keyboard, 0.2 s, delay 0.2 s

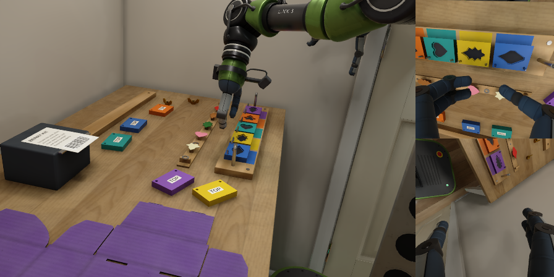R 382 166 1090, -33 91 24, -74 -41 54, 126, tips 0 -75 146, 12 74 147, -12 74 147. L 68 298 813, -2 99 15, -23 14 -96, 42, tips 0 31 131, 12 -28 130, -12 -28 131. Base. Camera 373, 4 39 92, 100 -9 0

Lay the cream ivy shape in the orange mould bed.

L> a10 s4 i1 q15 l1 x11 index 0 -1 1
